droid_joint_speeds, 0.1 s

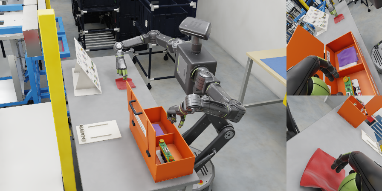R joints 69 74 -77 85 124 -78 -89, 410 -370 54, 0 3 -100, -6 100 3, 56, tips 15 11 124, 24 82 125, 7 82 125, -10 40 66, -21 40 59. L joints 97 99 -71 91 126 -103 -64, 292 490 261, 0 0 -100, -37 93 0, 31, tips 15 -24 125, 24 -69 125, 6 -70 125, -10 -40 67, -22 -39 59. Torso joints 418. Base. Camera 775 1671 1257, -21 -81 -55, -97 23 3

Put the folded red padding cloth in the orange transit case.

[0.23, -0.03, -0.49, -0.12, 0.20, 0.16, -0.23, 0.42, 0.000, 0.000, 0.000, 0.000, 0.000, 0.000, 0.000, 0.000, 0.000, 0.000, 0.000, 0.000, 0.000, 0.000, 0.000, 0.01, -0.01, 0.02, -0.01, 0.00, -0.03, 0.02, 0.68, 0.000, 0.000, 0.000, 0.000, 0.000, 0.000, 0.000, 0.000, 0.000, 0.000, 0.000, 0.000, 0.000, 0.000, 0.000, -0.009, 0.000, 0.000, 0.00]
